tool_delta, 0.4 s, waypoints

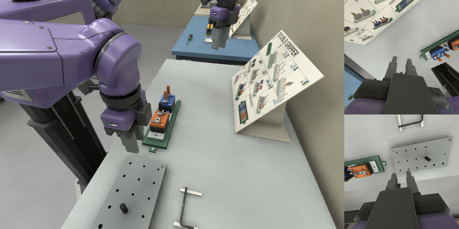R -89 304 234, 1 100 0, -23 0 -97, 27. L 177 219 629, 0 100 -1, -84 0 -54, 26. Base. Camera 471, 0 68 73, 100 0 0

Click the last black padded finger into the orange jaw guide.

R500599513499499501500 L500500500500499500500 B499500501
